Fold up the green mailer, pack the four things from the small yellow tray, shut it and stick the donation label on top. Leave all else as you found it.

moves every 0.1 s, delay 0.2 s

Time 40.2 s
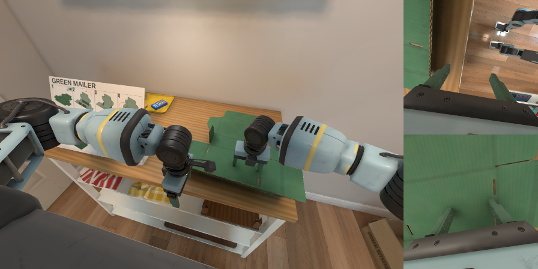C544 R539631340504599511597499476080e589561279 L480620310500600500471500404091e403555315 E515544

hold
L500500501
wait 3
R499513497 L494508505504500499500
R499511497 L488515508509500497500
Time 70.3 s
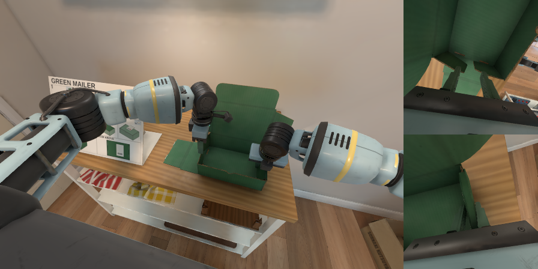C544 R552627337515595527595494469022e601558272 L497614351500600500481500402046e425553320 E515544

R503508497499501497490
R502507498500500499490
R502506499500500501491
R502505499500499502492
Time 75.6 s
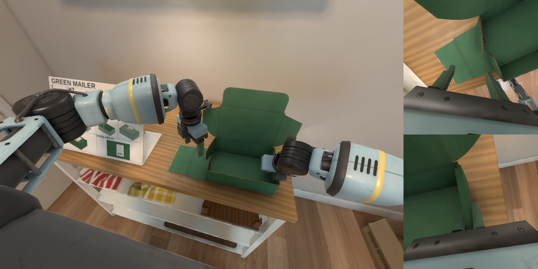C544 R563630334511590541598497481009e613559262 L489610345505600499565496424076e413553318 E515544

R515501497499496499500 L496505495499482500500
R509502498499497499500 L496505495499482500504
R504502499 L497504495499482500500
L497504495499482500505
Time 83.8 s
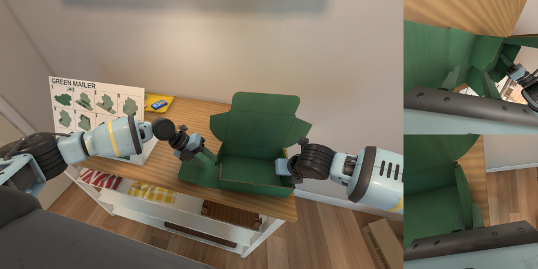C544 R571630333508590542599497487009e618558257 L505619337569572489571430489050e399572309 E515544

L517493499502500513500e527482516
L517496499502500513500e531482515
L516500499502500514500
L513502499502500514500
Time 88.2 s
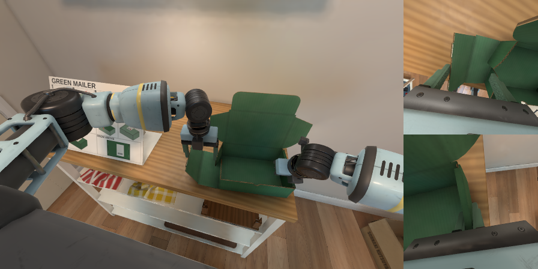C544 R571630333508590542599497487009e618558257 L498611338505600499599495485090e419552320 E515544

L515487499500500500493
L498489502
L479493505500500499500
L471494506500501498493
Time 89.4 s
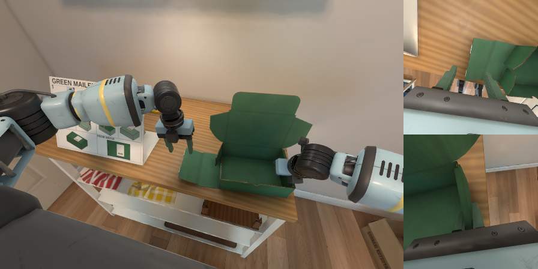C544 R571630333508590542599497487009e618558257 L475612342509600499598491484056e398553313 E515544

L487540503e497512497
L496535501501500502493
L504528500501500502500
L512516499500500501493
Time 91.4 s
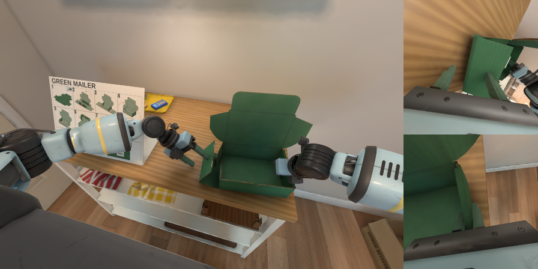C544 R571630333508590542599497487009e618558257 L496622338573568489567426489068e391573305 E515544

L514504498500500499493
L516496498500501503494
L512488499501500506493
L511485499501500509493
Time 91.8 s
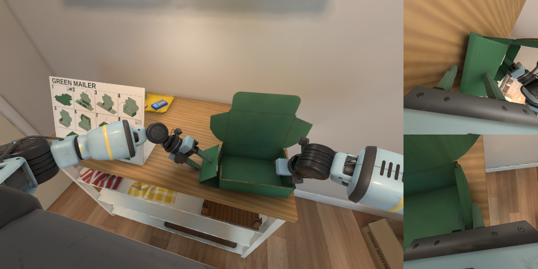C544 R571630333508590542599497487009e618558257 L501623337575565488564424490057e394575306 E515544

L513486499501501511500
L516487499502500511500
L518489499502500512500e523480516
L518492499502500513500
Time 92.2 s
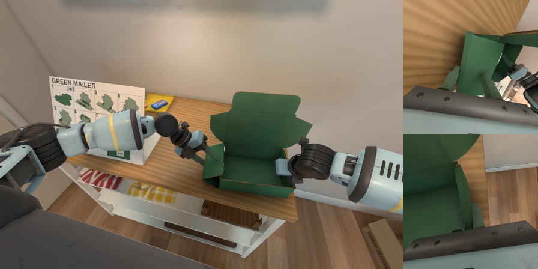C544 R571630333508590542599497487009e618558257 L506617337565576490575435488051e400568311 E515544

L518496499502500514500
L517500498502500515500
L514502499502500515500
L508502500502500509500
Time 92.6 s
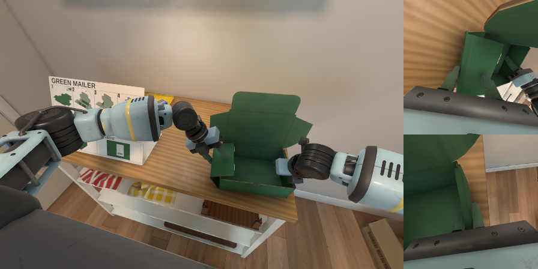C544 R571630333508590542599497487009e618558257 L514614335548588492586452486051e413561317 E515544

hold
hold
hold
hold
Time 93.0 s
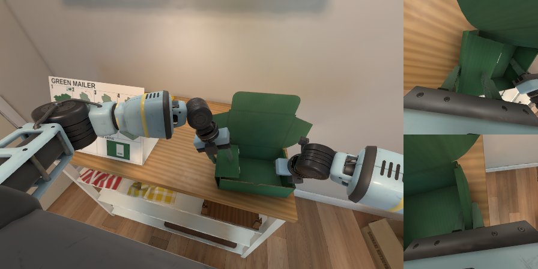C544 R571630333508590542599497487009e618558257 L516614335541591494590459485050e418559319 E515544

L503505503504500507497
L504510505508500514500
L504514506510499516500
L501519509512498516500e529490502
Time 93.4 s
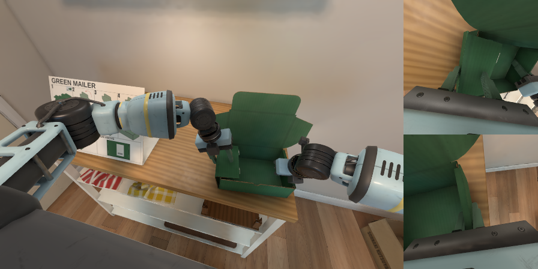C544 R571630333508590542599497487009e618558257 L517615335532595499593468483048e424556320 E515544

L497523511513497516500
L495524512514497515493
L498518509513497512500
L498514507512497510493
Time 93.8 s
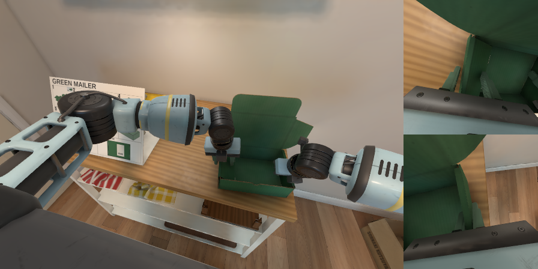C544 R571630333508591542599497487009e618558257 L517624338511598517598492482041e435554320 E515544

L496513504509497509500
L495512503506498507493
L492510503504498505500
L487511504502498505493
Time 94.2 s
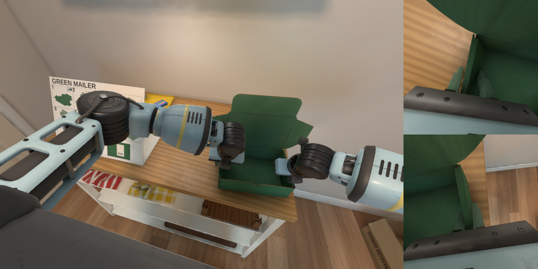C544 R570630333508591542599497487009e617558258 L517628340500595531599505486031e442554320 E515544

L487511504500499504500
L489511504500500503493
L490511503499501500500
L491511503499501498493
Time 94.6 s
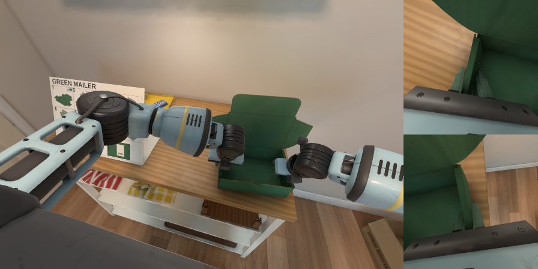C544 R570631333508591541599497487009e617558258 L516628340501595532599504486024e440555321 E515544

L491510503504500501500e496500501
L492509503508499504493
L493506502506499504500
L496505502502499502495
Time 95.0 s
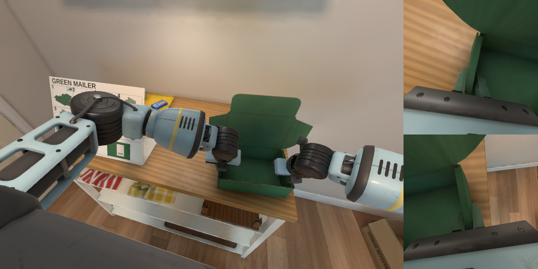C544 R570630333508591541599497487009e618558258 L515629340504593537599501485013e438554320 E515544

hold
L497503502500499502497
L497503502501499503500
L497504502505499502500
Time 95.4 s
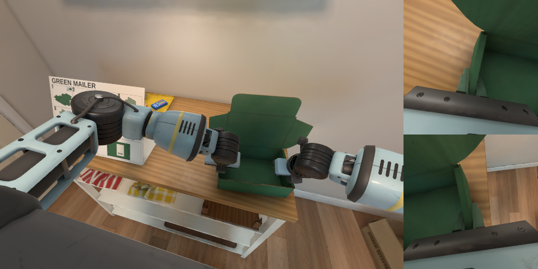C544 R570630333508591541599497487009e618558257 L514629340505592539599501485009e438555320 E515544

L497505502509499502500
L497508501508499503500
L497512500506499503500
L497515500
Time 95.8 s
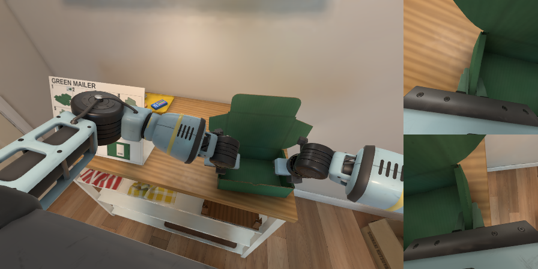C544 R570630333508591541599497487009e618558258 L514629340507589545599500485010e438555320 E515544

L496517499
L496518499
hold
hold
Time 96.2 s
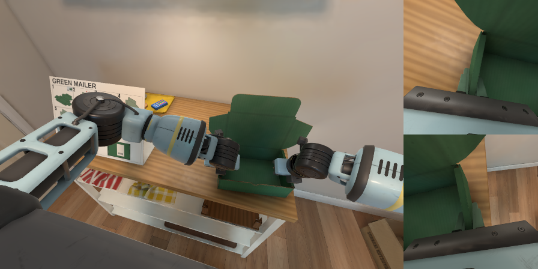C544 R570630333508591541599497487009e618558258 L515630341507588547599500486009e438556321 E515544

R503505500 L497510499502500504497
R503502500 L497505500502500504497
R504501498500502498500 L497503501502501503500
R504501496500504498500 L498503503502503503497
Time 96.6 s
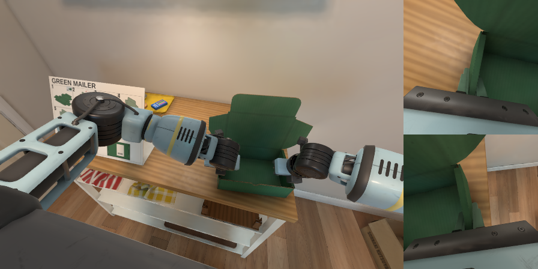C544 R570630332508591541599497487009e618558257 L514629340506588547599501485009e437555320 E515544

R504501494500507498500 L500503507503506503497e503495500
R504501492500509498500 L501503511502509503500
R503501490500511498500 L502504513502511503497
R503501490500512498500 L503503515502512503500
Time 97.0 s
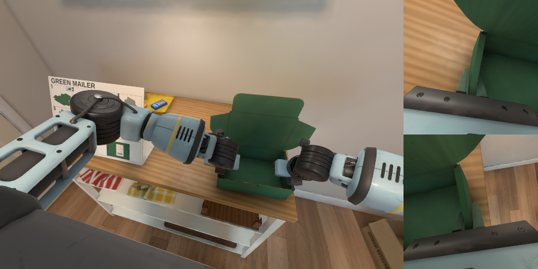C544 R570630330512591540598497478009e618558257 L516629342511588546597501476009e437554320 E515544

R503501490499512498500e498499502 L503504514502511503500
R502501490499511498500e497499503 L502504512502510502500
R502501492499508498500e498500502 L501504509502507502500
R502502495499505498500 L499504507502505503500
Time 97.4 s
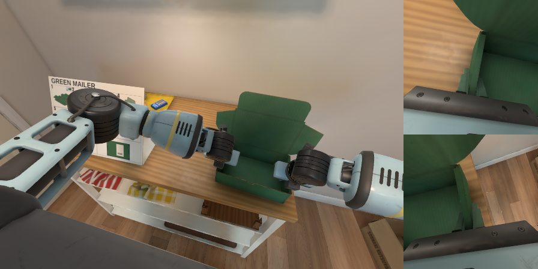C544 R570630326518591538593497462009e617559257 L518629347518588544592501460009e436553320 E515544

R503501498499503498500 L498503506503503502497
R503501499499502498517 L497503504503501502517
R503500500 L496502504
R501496499 L496498502502500502500
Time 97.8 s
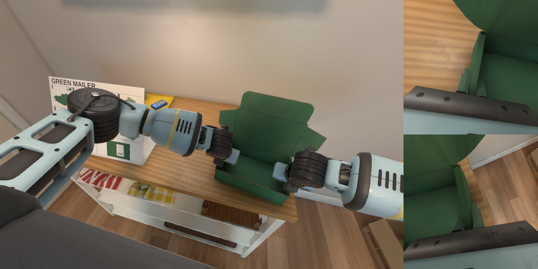C544 R570630324521591537591497458018e617559257 L519629348520588543590501456009e436553320 E515544

R494479493500501501500 L495484495498501501500
R489461485500501503500 L494466489494502501500e488477502
R489452483496501505500e507475495 L493455486491502502500e489470501
R492453484491500506500e505473497 L492455487488501504500e491472499
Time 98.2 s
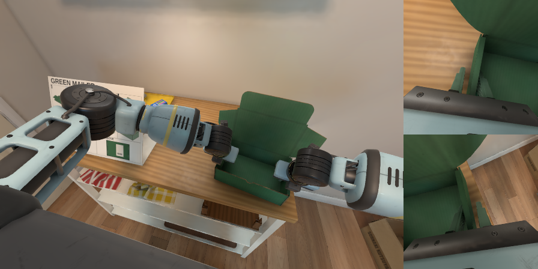C544 R568621320520591536590498457026e619555255 L517621346518590540590502455026e433548320 E515544

R495461485489495505500 L484458490487499505500e487474498
R495474483488488503500 L474464490487496505512
R495483482490484502500 L465470489488495504500
R495488482493483501505 L459475488490494503524
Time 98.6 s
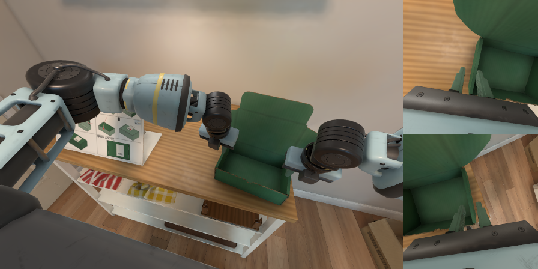C544 R565604313511597523593498464026e621546254 L509603341512596524590500457031e426537320 E515544

R495491481494482500500 L456477488491494503500
R495491481493482500500 L456476488491494503517
R495491482493482501500 L456477488491493503500e466488489
R495491481493482501509 L458477488491493503511e469488488
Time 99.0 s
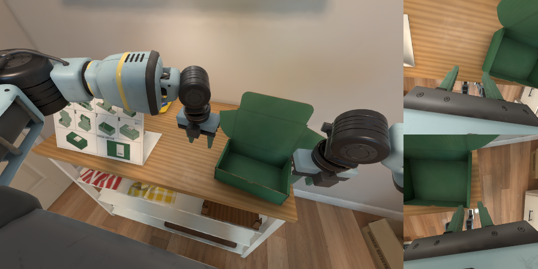C544 R563599305505599515600496491031e623544251 L490593337506599512594499465069e411532317 E515544

R496491481494482500500 L463480489492495503500e472491488
R496491481494482500500 L470484492494496502500
R496491481493482500500 L483492495496497502500
R496492483493484500500
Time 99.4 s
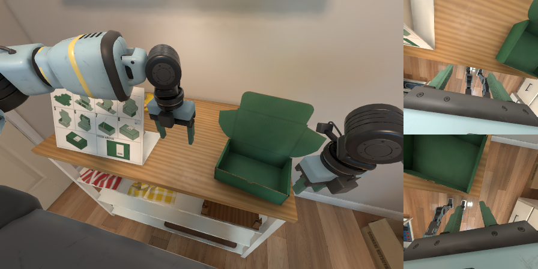C544 R561595297501600506598497519040e625541249 L474584332501600502596499473080e398528312 E515544

R498495490496490500500 L500500500
hold
R500500499 L500500500
hold
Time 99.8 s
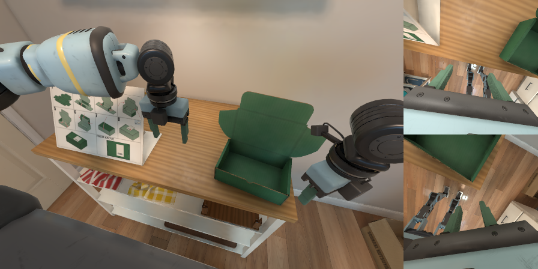C544 R560592292501600500594499535040e624540249 L473583332500600500597500474080e397528311 E515544

hold
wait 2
L500500499
hold
hold
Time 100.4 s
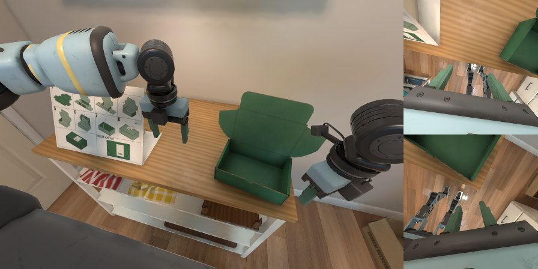C544 R560592292501600500594499534040e625540248 L473583332500600500597500474080e398528311 E515544

hold
R500496500 L500496500e500506501
R500487501501500500500e498505497 L500486500501500500500e499512500
R500477501502500500500e495506495 L500477500502500499500e501509497
R501474500e493500493 L500473499502500499500e503504494
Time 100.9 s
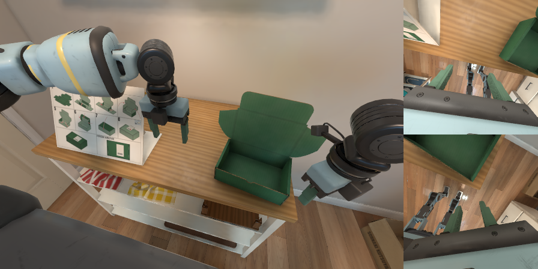C544 R561592292501600501594499534040e624542249 L473582332500600500597500474080e398531312 E515544

R501477499e491499493 L500477499e506504493
R500482499e490500492 L500482500e509505491
R500493500499500500500e489503491 L500493501498500501500e510508490
R501504500498500500500e492511496 L500505501e509516495
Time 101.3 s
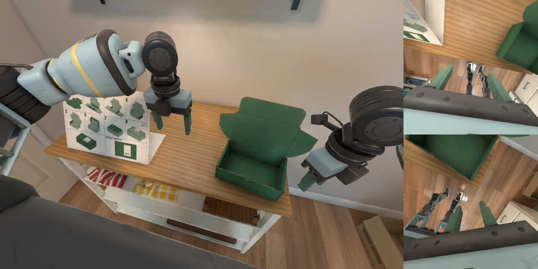C544 R563590302501600502594498535040e623552255 L475581341501600503597499474080e402543318 E515544

Re496511500 L500508501498500501500e505514500
L500505500
hold
hold
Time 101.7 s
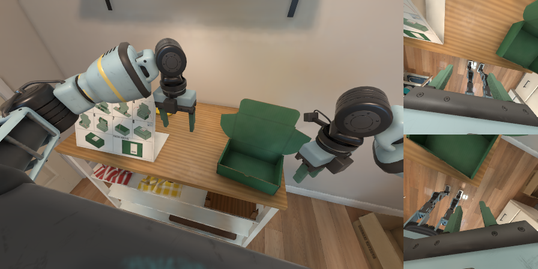C544 R564595307501600500594500535040e622559259 L477586347500600499597500475080e406552322 E515544

B500500499
B500502496
B499505492
B498509486
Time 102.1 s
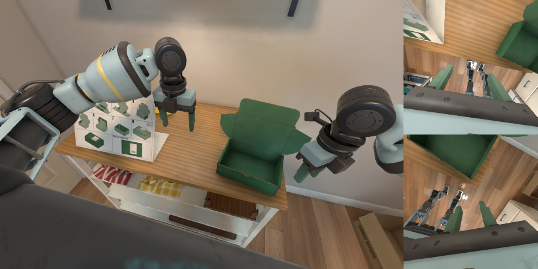C544 R564594307501600500594499535040e622559259 L477585347500600500597500475080e406552323 E515544

B498513480
B497517474
R499500501 B497520469
B497523464
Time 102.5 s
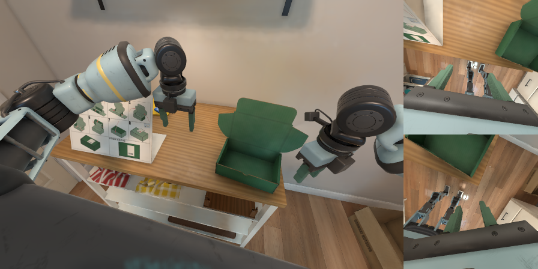C544 R564594307501600501594499535040e622559258 L477585347500600500597500475080e406551323 E515544

B496526460
B496529456
B496531452
B496533449
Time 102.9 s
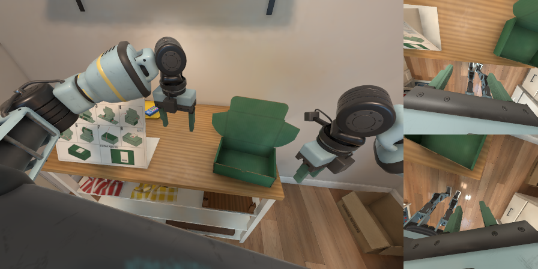C544 R564595307501600500594499535040e621559257 L477585347500600500597500475080e406551324 E515544

B495535447
B495536444
B495537442
B495538441
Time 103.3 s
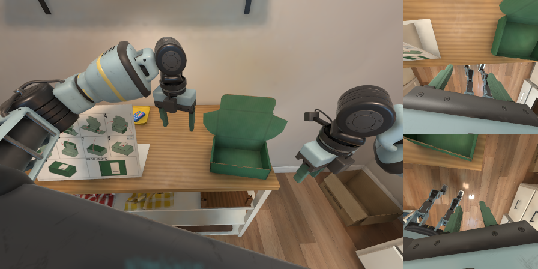C544 R564595307501600501594499535040e621559256 L477585347500600499597500475080e406551324 E515544

B495538441
B496538441
R500500500 B496538441
B495537442
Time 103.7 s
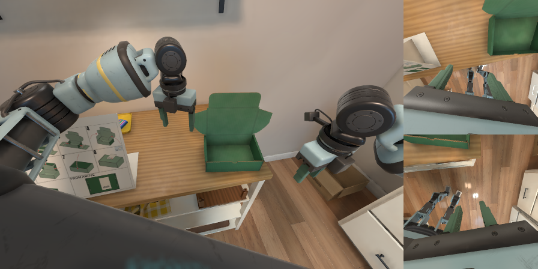C544 R564594307501600501594499535040e621559256 L477585347500600500597500475080e406551325 E515544

B495536444
B495535446
B496533449
B496531452
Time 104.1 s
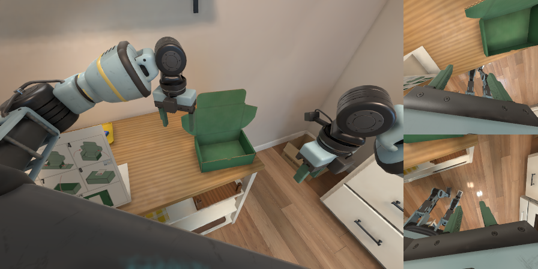C544 R564594307501600501594499535040e621559256 L477585347500600500597500475080e406551324 E515544

B496529456
B496526460
B497523464
B497520469
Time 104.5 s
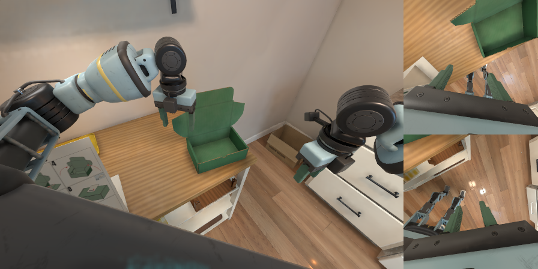C544 R564594307501600501594499535040e622559257 L477585347500600499597500475080e406551323 E515544

B497516474
B498513479
B499509485
B499506491
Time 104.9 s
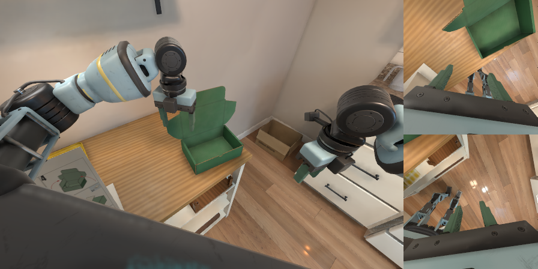C544 R564594307501600501594499535040e622559258 L477585347500600500597500475080e407551323 E515544

hold
hold
hold
hold
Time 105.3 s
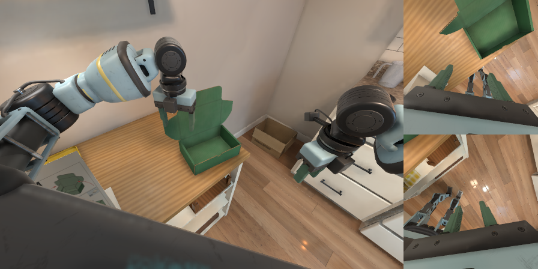C544 R564594307501600500594499535040e623559259 L477585347500600500597500475080e406551322 E515544

hold
hold
Le499495500
Le496486499
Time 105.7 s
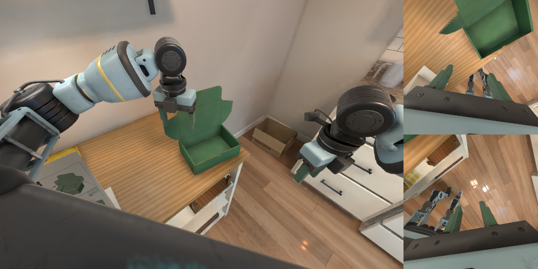C544 R564594307501600500594499535040e623559259 L477585347500600500597500475080e406551322 E515544

Le495479499
Le496477498
Le497478498
Le497478497
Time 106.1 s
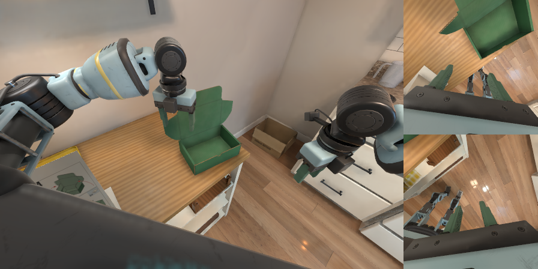C544 R564594307501600500594499535040e622559259 L477585347500600500597500474080e405544322 E515544

Le498479497
Le498479497
hold
hold
